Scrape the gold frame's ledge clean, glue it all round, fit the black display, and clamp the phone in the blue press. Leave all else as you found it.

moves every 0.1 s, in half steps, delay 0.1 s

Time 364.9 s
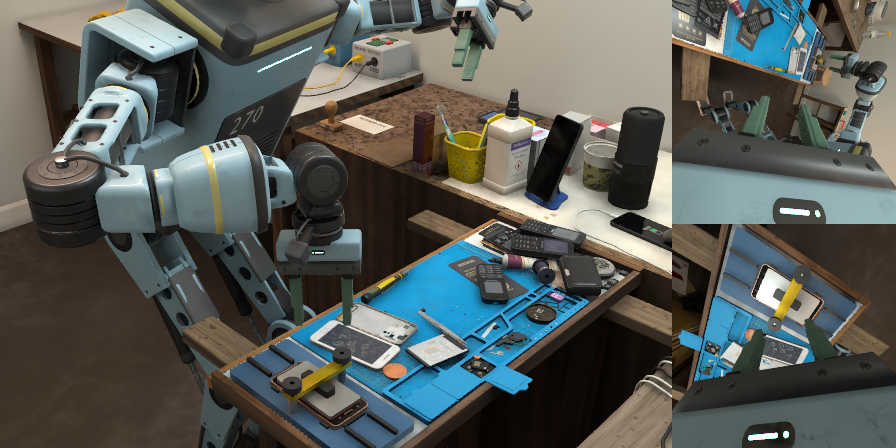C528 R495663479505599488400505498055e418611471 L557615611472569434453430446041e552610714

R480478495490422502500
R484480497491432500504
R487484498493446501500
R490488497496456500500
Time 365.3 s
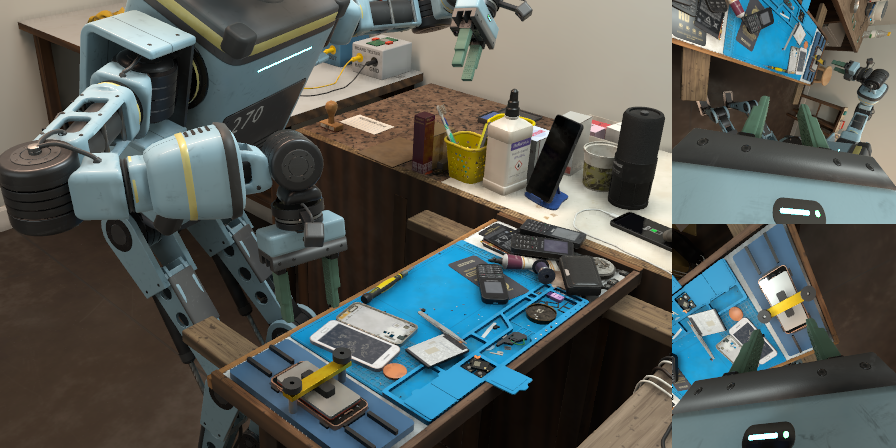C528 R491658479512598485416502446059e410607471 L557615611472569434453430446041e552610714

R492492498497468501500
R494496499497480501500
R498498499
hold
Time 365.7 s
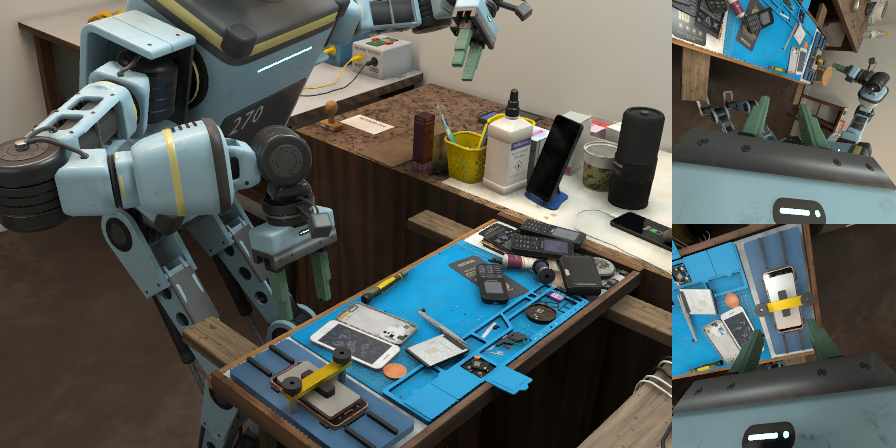C528 R490656478514598485429500430059e406606472 L557615611472569434453430446041e552610714

hold
hold
R505502509502494501500
R512506521504484502497
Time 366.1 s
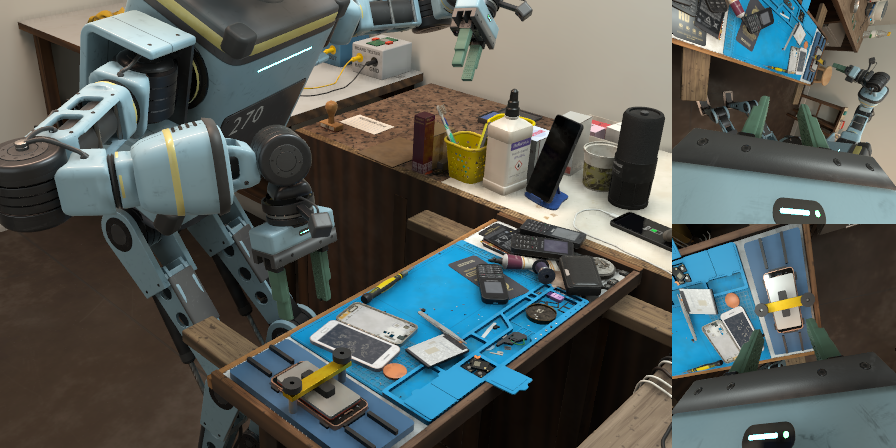C528 R490656478514598485429500430059e406606472 L557615611472569434453430446041e552610714

R522512537506474501500
R529516550510466503496
R533518561511458505500
R538520568511452505497
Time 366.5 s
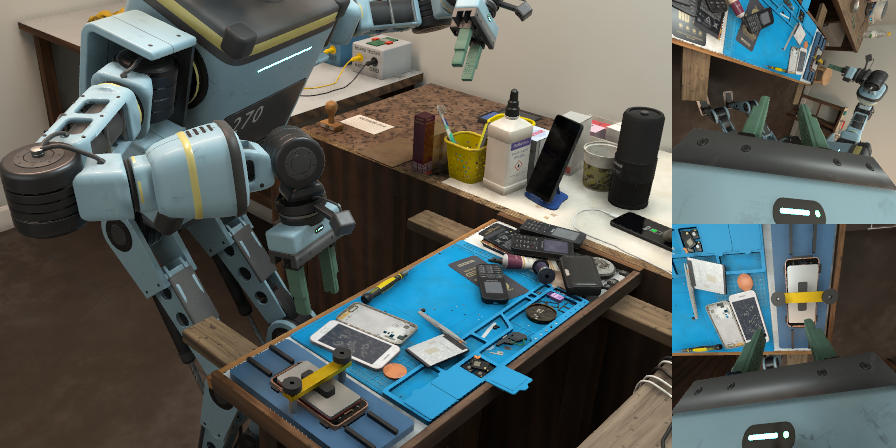C528 R495659487515599494445503416054e411608471 L557615611472569434453430446041e552610714

R539522570513450504500e559512498
R539522570513450504497e563510499
R539520570513450504500
R538520572513450504497
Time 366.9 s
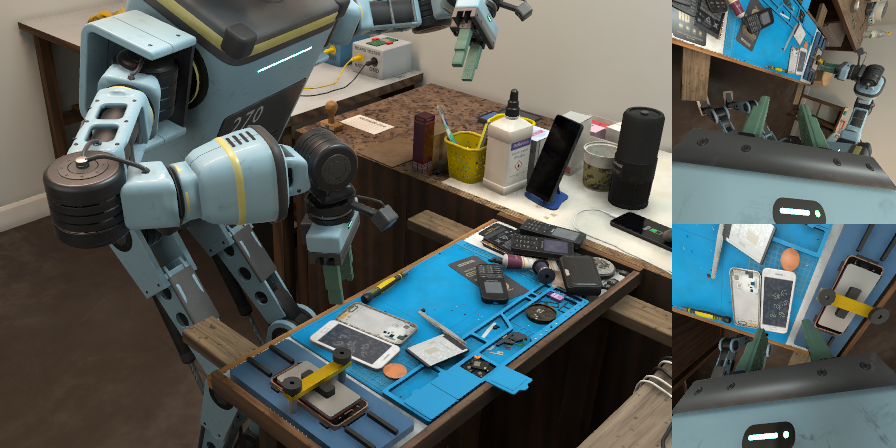C528 R503664502510599508479510403048e424611470 L557615611472569434453430446041e552610714

R537520569513450504500
R537520569513450506500
R537520569513450506500
R537520569513450504495
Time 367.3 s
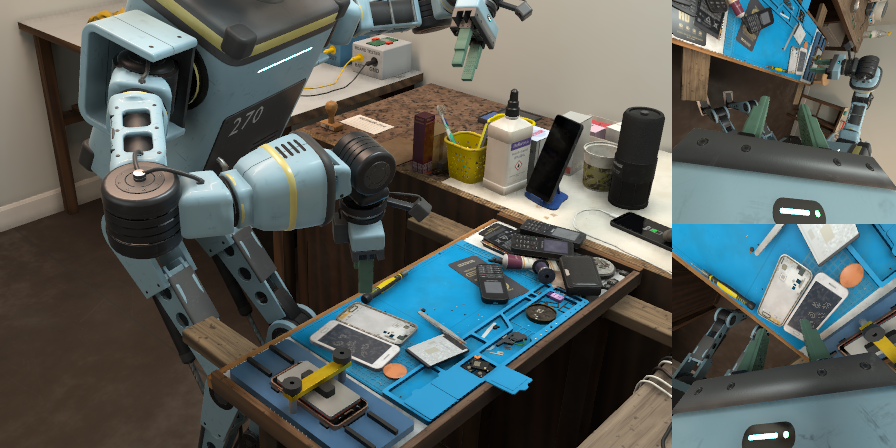C528 R511668515502598518511518402045e440616473 L557615611472569434453430446041e552610714

R535520569513450504500
R535520569512450503497
R536520567512452503500e576514540
R535522566513452504500e575512543
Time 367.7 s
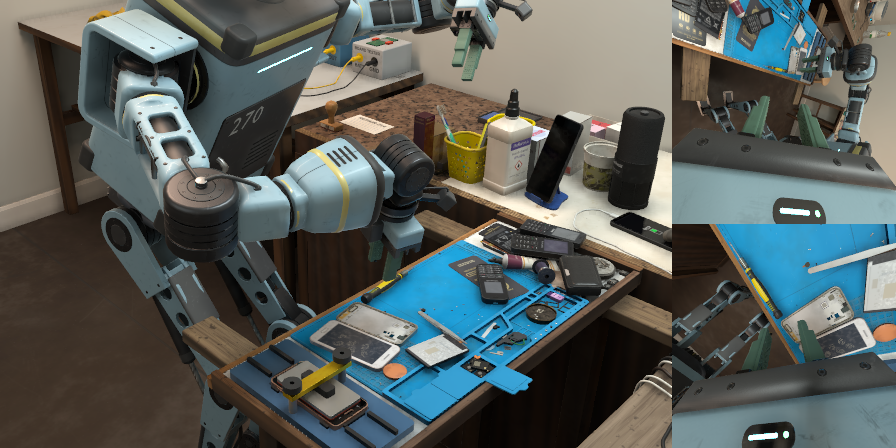C528 R520673532489596527549529418037e457621479 L557615611472569434453430446041e552610714

R528530561512458503500
R518538554507468504500
R506538534504482502500
R497534516
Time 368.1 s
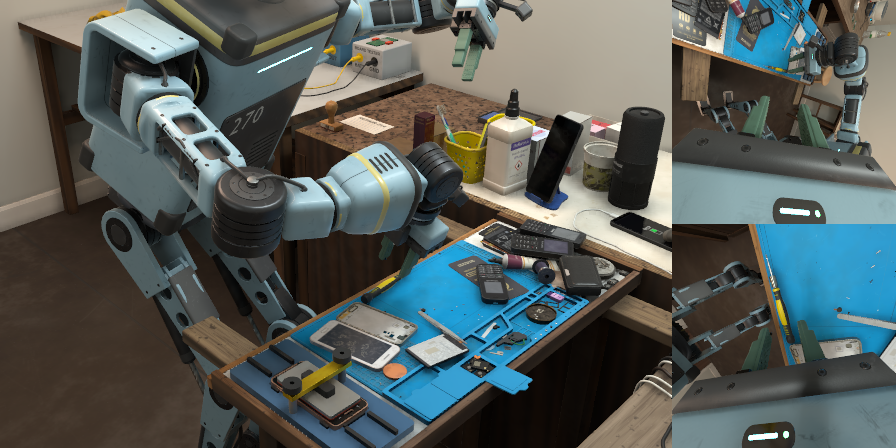C528 R525679545478593529569536437037e470624488 L557615611472569434453430446041e552610714

R495520506
hold
hold
R501500498
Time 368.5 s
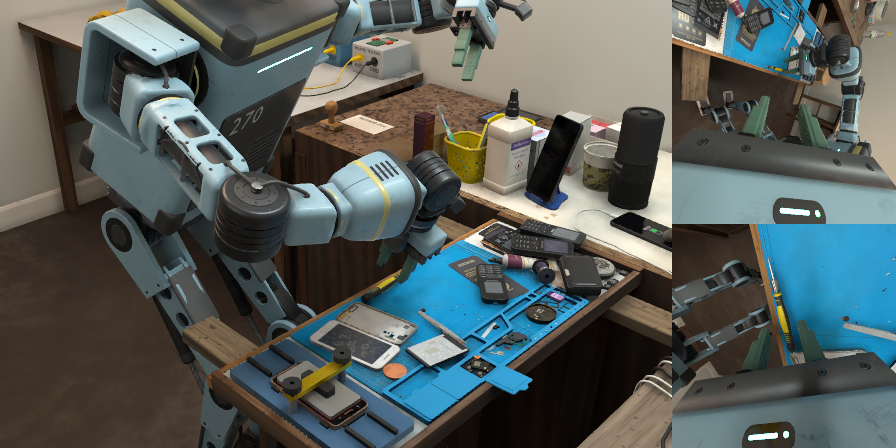C528 R524683546478593529569536438037e471627490 L557615611472569434453430446041e552610714

R500502500500500500497
R494514504497498496500
R489526508496496494497
R487532509496496494500
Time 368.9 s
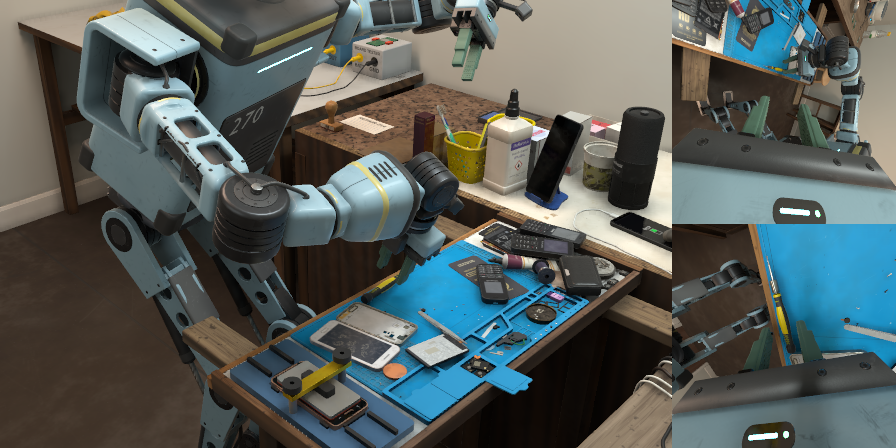C528 R524685546479594528571534438032e471627490 L557615611472569434453430446041e552610714

R489532508497498496497
R492528507
R495522506498500499497
hold
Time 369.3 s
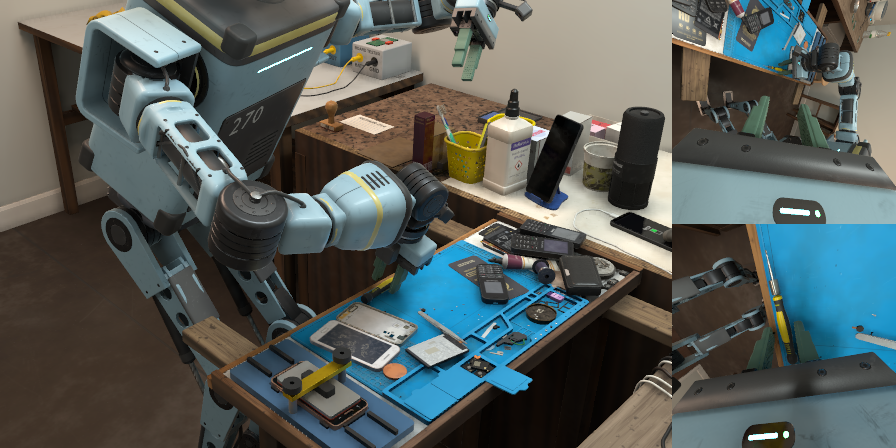C528 R522691548481595526572531438026e470630490 L557615611472569434453430446041e552610714

R499504502
R500502500
R500502500502500501497
hold
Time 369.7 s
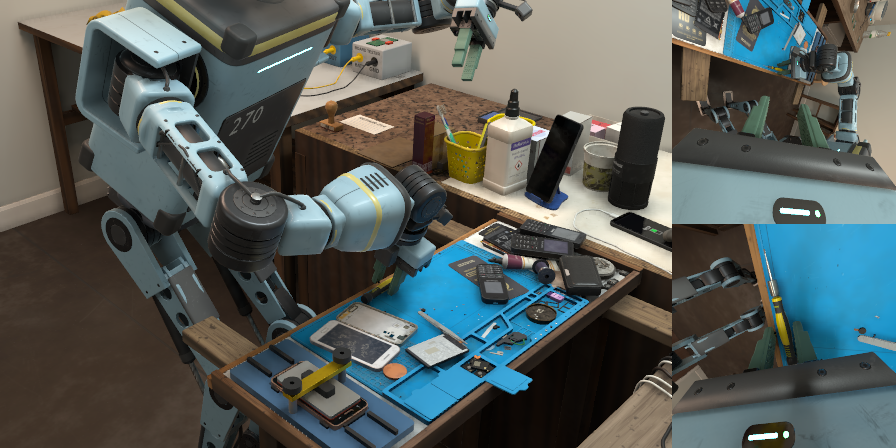C528 R522692548481595525572531438023e470631490 L557615611472569434453430446041e552610714

R499500502500500500497
hold
R500500500500500500497
hold
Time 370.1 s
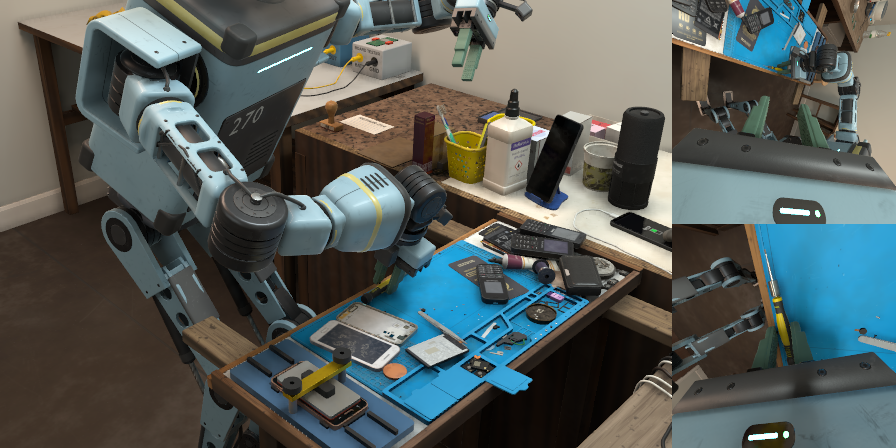C528 R522692548481595525572531438017e470631490 L557615611472569434453430446041e552610714

R500500500500500500497
hold
hold
hold
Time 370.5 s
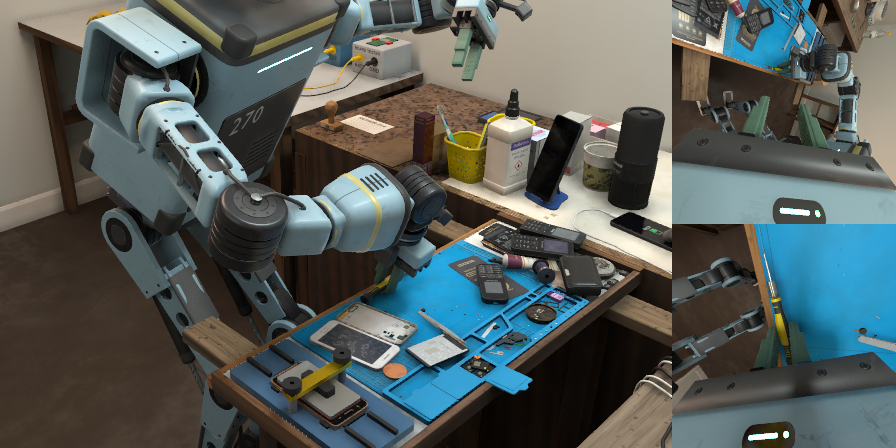C528 R522692548481595525572531438016e470631490 L557615611472569434453430446041e552610714

hold
hold
R500500500497502496500
R500498500494502490500
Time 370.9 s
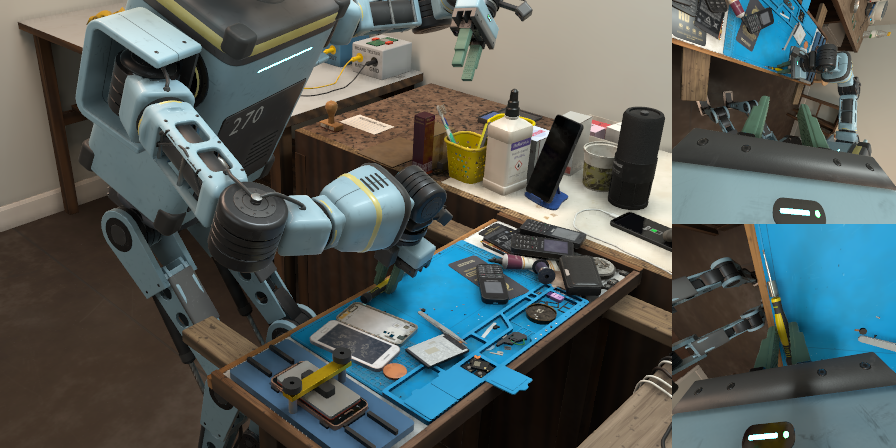C528 R522692548481595525572530438016e470631490 L557615611472569434453430446041e552610714

R501498498486502484500
R503500499479504479500
R503500499476506472500
R503498499475506470500
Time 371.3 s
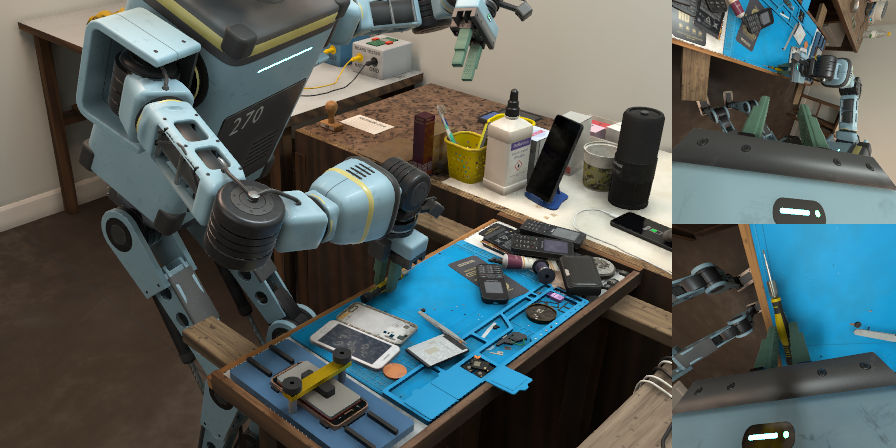C528 R522692548495599513574513433016e469630489 L557615611472569434453430446041e552610714

R503500499473504469500
R503500499471504468500
R503502499473504473500
R503502499476504477500
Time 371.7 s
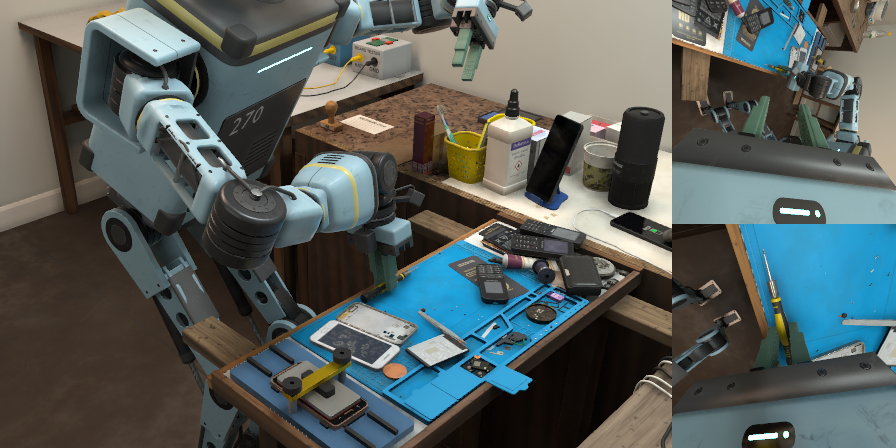C528 R522692548518598493570482431016e469629489 L557615611472569434453430446041e552610714

R503502499482504482500
R502502501488502488500
hold
hold
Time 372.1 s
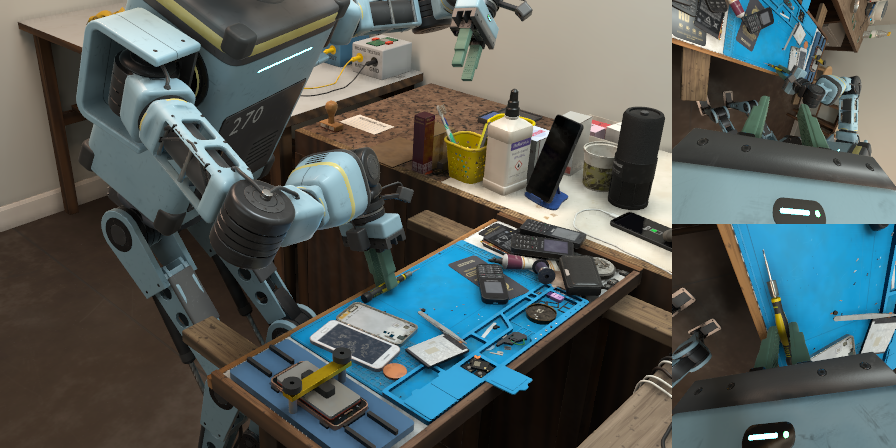C528 R523692548529594480566466433016e471630491 L557615611472569434453430446041e552610714

hold
R500502500500500500507
hold
R497504501502500501500
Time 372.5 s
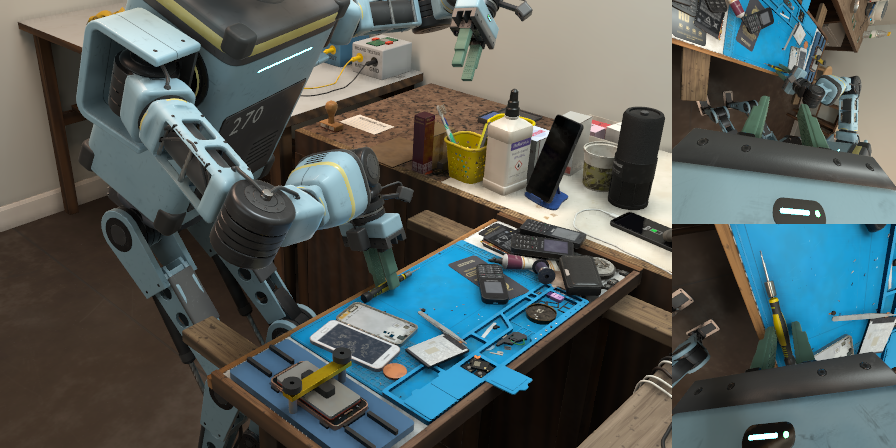C528 R523692548529594480566465433022e471630491 L557615611472569434453430446041e552610714

hold
R496496503
R491484505
R489468508504500502505
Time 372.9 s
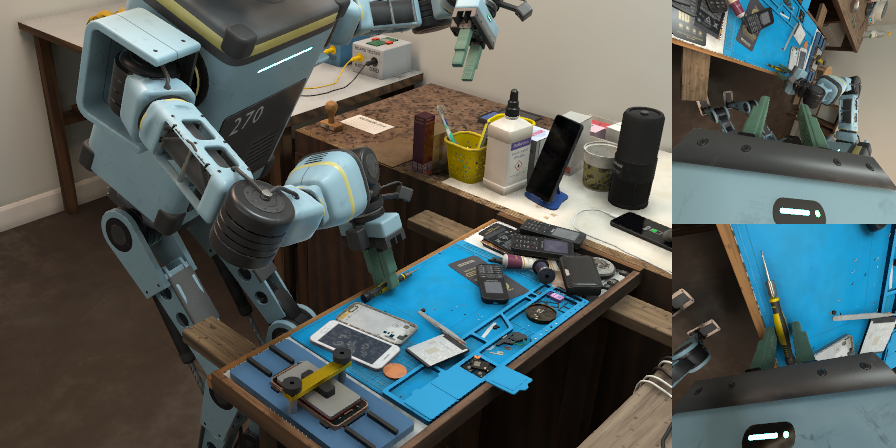C528 R523691548529594481566466433023e471630491 L557615611472569434453430446041e552610714

R489454508509498500500e495474487
R490446511519494503512
R492440512527492504500
R493440514531490504510
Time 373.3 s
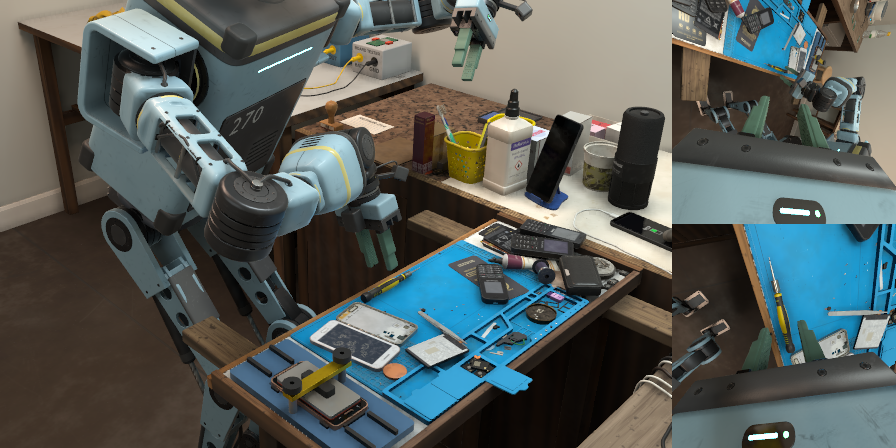C528 R521681550528595491568473432037e470626488 L557615611472569434453430446041e552610714

R493438514532490502500
R494440513532490502509
R494442513531492504500
R495450511527492504503
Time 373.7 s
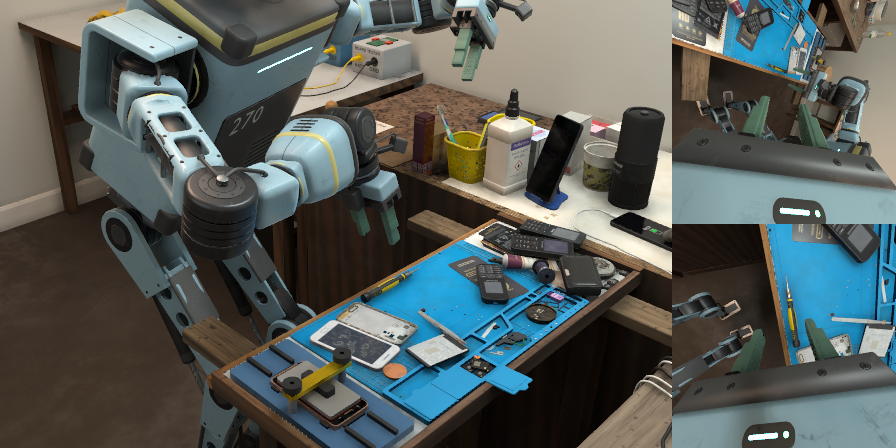C528 R519668553526595515573491433056e462621482 L557615611472569434453430446041e552610714

R496462507520494501500
R498476504512496499500
hold
R500498500502500501500
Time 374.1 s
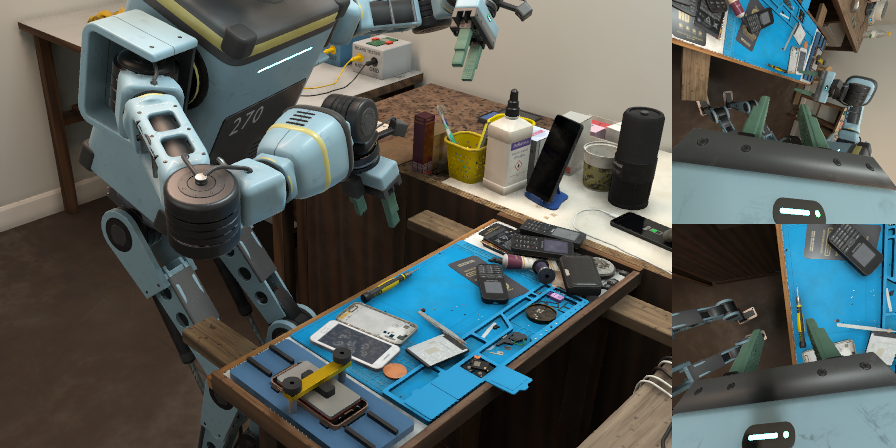C528 R518660554525593528576499435059e457619479 L557615611472569434453430446041e552610714

hold
hold
hold
hold
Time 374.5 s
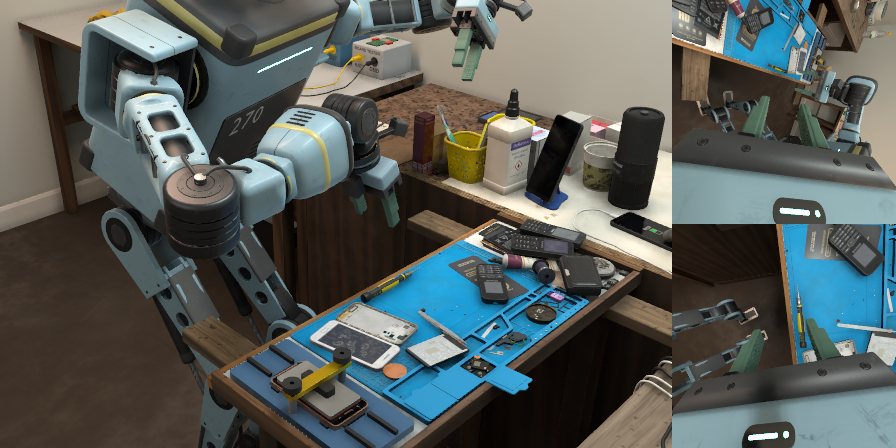C528 R518660554525593529576500435059e457619479 L557615611472569434453430446041e552610714

hold
hold
hold
hold
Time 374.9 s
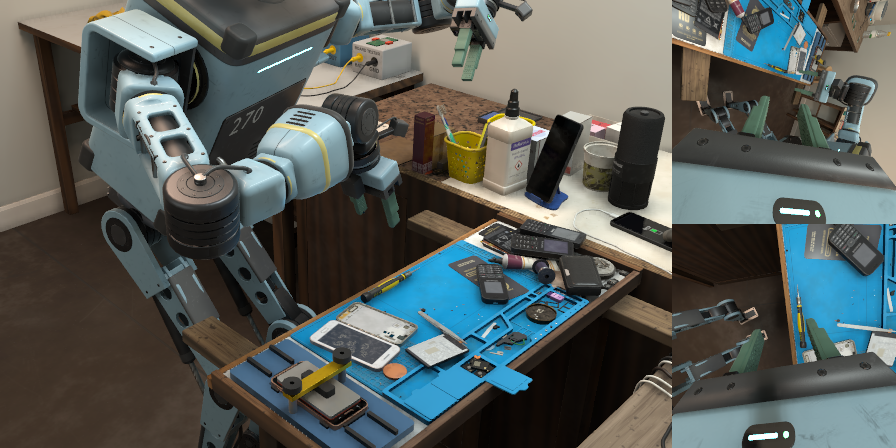C528 R518660554525593529576500435059e457619479 L557615611472569434453430446041e552610714

hold
hold
hold
hold
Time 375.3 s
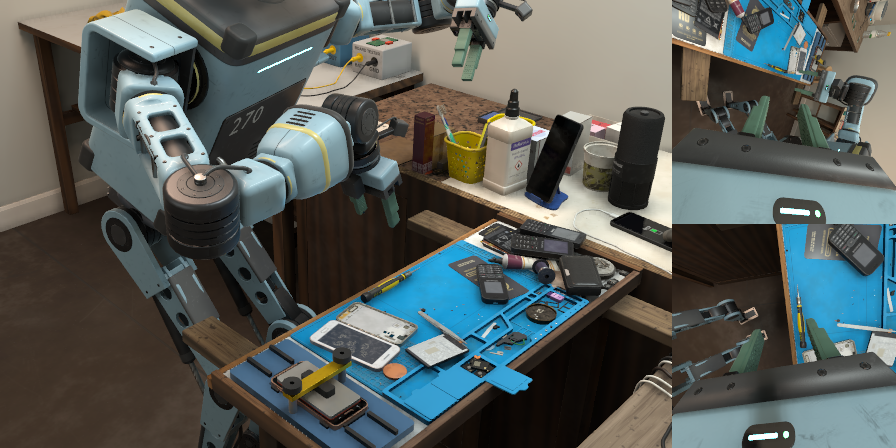C528 R518660554525593529576500435059e457619479 L557615611472569434453430446041e552610714

hold
hold
hold
hold
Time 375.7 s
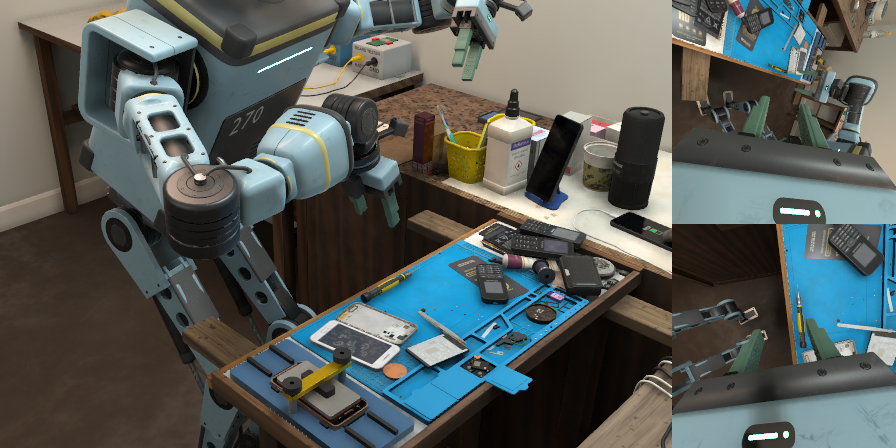C528 R518660554525593529576500435059e457619479 L557615611472569434453430446041e552610714

done
